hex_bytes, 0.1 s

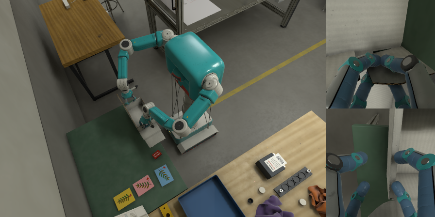R -386 1301 875, 0 100 1, -22 1 -97, 49, tips 0 -31 123, 32 0 123, 0 31 123, -31 0 123. L -271 1356 664, -32 93 -18, -17 -24 -96, 5, tips 0 9 123, 8 0 123, 0 -9 123, -9 0 122. Base. Camera 1396, -8 86 51, 100 9 0

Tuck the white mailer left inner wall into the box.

8038018308008008009C7800800800800800800800800800800800800800800800800800800FFF8008008007EF8007F280080080080D8007FA800800800
